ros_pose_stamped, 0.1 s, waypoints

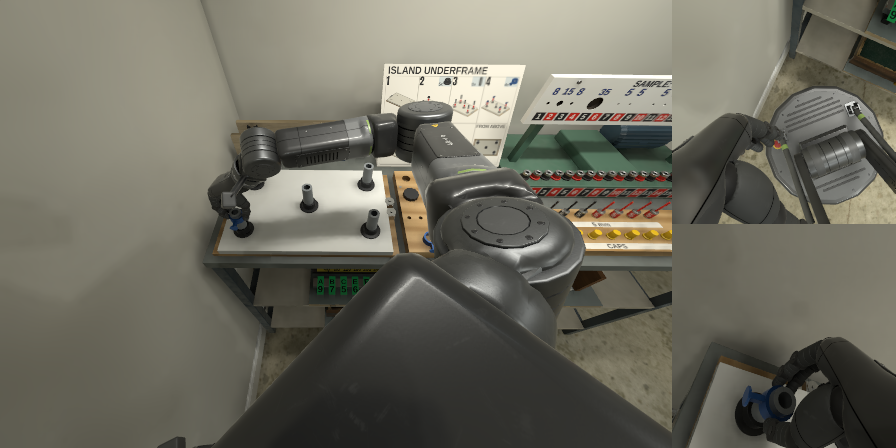R 488 -160 918, 0 2 -100, 87 49 1, 29, tips 15 23 124, 24 67 126, 6 66 125, -10 43 56, -22 42 51. L 101 145 789, -61 -35 -71, -75 -2 66, 96, tips 15 12 123, 21 -106 124, 4 -106 125, -13 -107 122, -28 -104 102. Base. Head -46 54. Camera 47 -54 1416, 40 -42 -81, -72 -69 1
right_pose: {position: {x: 0.4878, y: -0.1601, z: 0.9183}, orientation: {x: -0.506, y: -0.862, z: -0.010, w: 0.007}}
right_gripper: {position: 0.0289}
right_thumb: {thumb_x: 0.0150, thumb_y: 0.0225, thumb_z: 0.1242}
right_index: {index_x: 0.0236, index_y: 0.0666, index_z: 0.1258}
right_middle: {middle_x: 0.0061, middle_y: 0.0663, middle_z: 0.1250}
right_ring: {ring_x: -0.0105, ring_y: 0.0429, ring_z: 0.0558}
right_little: {little_x: -0.0221, little_y: 0.0419, little_z: 0.0508}
left_pose: {position: {x: 0.1008, y: 0.1451, z: 0.7892}, orientation: {x: 0.704, y: -0.600, z: -0.126, w: 0.359}}
left_gripper: {position: 0.0960}
left_thumb: {thumb_x: 0.0151, thumb_y: 0.0120, thumb_z: 0.1231}
left_index: {index_x: 0.0211, index_y: -0.1057, index_z: 0.1242}
left_middle: {middle_x: 0.0040, middle_y: -0.1062, middle_z: 0.1253}
left_ring: {ring_x: -0.0125, ring_y: -0.1069, ring_z: 0.1215}
left_little: {little_x: -0.0281, little_y: -0.1044, little_z: 0.1022}
base: {forward: 0.0000, left: 0.0000, turn_left: 0.000}
head: {pan: -0.803, tilt: 0.942}

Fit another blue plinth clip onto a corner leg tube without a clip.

right_pose: {position: {x: 0.4884, y: -0.1602, z: 0.8871}, orientation: {x: -0.506, y: -0.862, z: -0.011, w: 0.007}}
right_gripper: {position: 0.0148}
right_thumb: {thumb_x: 0.0169, thumb_y: 0.0412, thumb_z: 0.1194}
right_index: {index_x: 0.0224, index_y: 0.0562, index_z: 0.1228}
right_middle: {middle_x: 0.0059, middle_y: 0.0590, middle_z: 0.1223}
right_ring: {ring_x: -0.0107, ring_y: 0.0431, ring_z: 0.0557}
right_little: {little_x: -0.0217, little_y: 0.0419, little_z: 0.0507}
left_pose: {position: {x: 0.1010, y: 0.1446, z: 0.7892}, orientation: {x: 0.703, y: -0.602, z: -0.122, w: 0.359}}
base: {forward: -0.0002, left: -0.0001, turn_left: 0.000}
head: {pan: -0.801, tilt: 0.939}
